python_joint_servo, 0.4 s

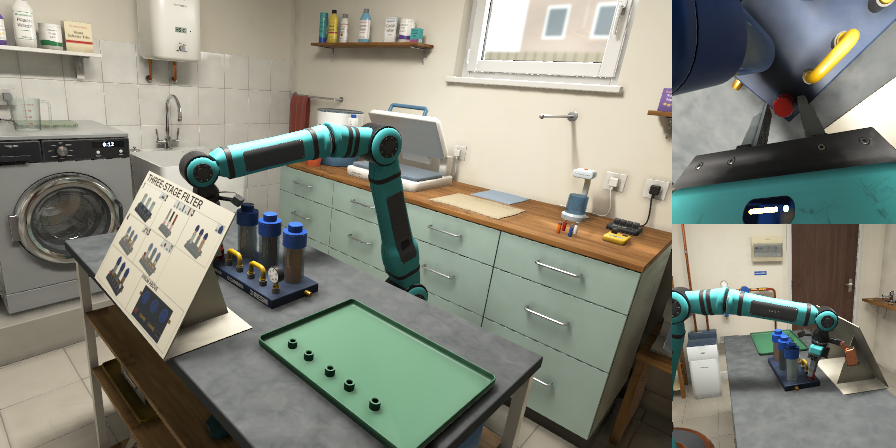R joints -24 14 87 0 90 21, 695 279 921, -19 -8 -98, -6 100 -7, 38. Base. Camera 528 1410 1378, -13 -94 -31, -99 11 7
arm.servo_j([-0.413, 0.246, 1.520, 0.006, 1.579, 0.361])
arm.gripper.move(0.038)
base.move(0.000, 0.000, 0.000)

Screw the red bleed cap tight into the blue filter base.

arm.servo_j([-0.412, 0.247, 1.520, 0.007, 1.582, 0.389])
arm.gripper.move(0.019)
